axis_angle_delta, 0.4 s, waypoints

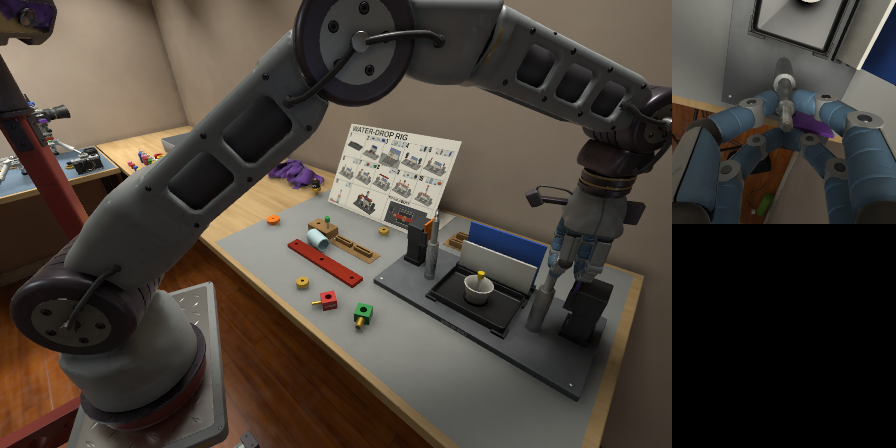R 988 -168 934, 1 0 -100, 76 65 1, 7, tips 18 -10 145, 18 13 146, -18 3 146, -18 -5 145. Base. Camera 489 -401 1291, 30 80 -52, 92 -38 -6

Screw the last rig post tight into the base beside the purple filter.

position: -1.6 -0.4 0.1; rotation: 0.01 0.00 -1.00 54.9; gripper: 0.0; thumb: 0.0 3.9 -3.0; index: 0.0 -5.2 -4.7; middle: 0.0 -4.9 -5.2; ring: 0.0 4.9 -5.0
base: 0.0 0.0 0.0
